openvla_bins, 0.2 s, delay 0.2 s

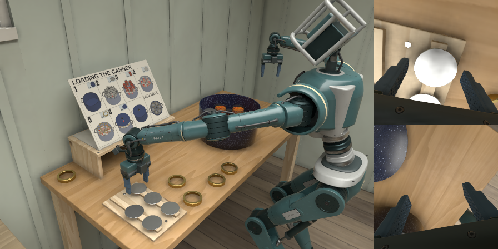R 489 -293 1735, 0 89 45, 100 -1 3, 80. L -191 233 1145, -1 89 46, 63 -35 69, 80. Base. Camera 765, 1 -89 -45

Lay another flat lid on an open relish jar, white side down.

128 128 128 128 128 128 185 128 129 128 128 128 128 184 128 128 128
